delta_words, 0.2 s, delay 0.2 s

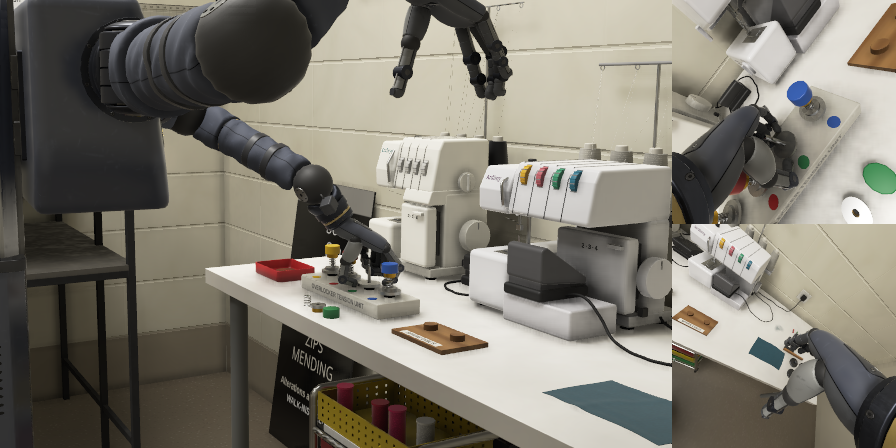R 124 -4 1038, 0 100 0, 91 0 42, 96, tips 15 -12 123, 21 106 124, 4 106 125, -13 107 122, -28 104 102. L 65 364 1612, 0 100 0, -99 0 -11, 28, tips 16 -17 107, 16 -77 107, 7 -44 72, -10 -41 62, -22 -40 56. Base. Camera 1134, 0 15 99, 100 -1 0

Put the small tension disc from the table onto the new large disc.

R right 0 L left 1 up 23 open 1t500500500i500500500m500500503r500501503l500499501 B500500500
